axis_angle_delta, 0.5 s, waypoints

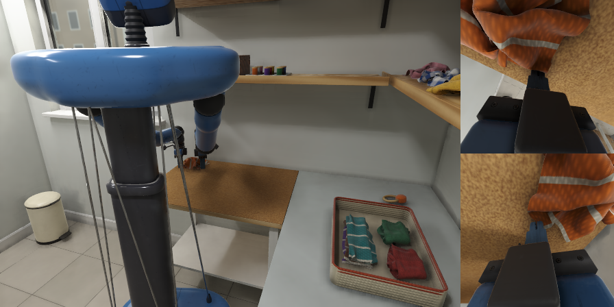R 658 -79 798, 6 2 -100, 97 24 6, 2. L 678 63 794, 5 1 -100, -100 -7 -5, 3. Base. Camera -902 -352 1460, 94 6 -35, 6 -100 -2

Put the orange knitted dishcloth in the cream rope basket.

right position: -0.7 -0.7 1.3; rotation: -0.73 0.67 -0.12 0.3; gripper: 0.0
left position: -0.3 0.2 1.6; rotation: 0.49 0.87 -0.03 0.1; gripper: 0.5
base: 0.0 0.0 0.0
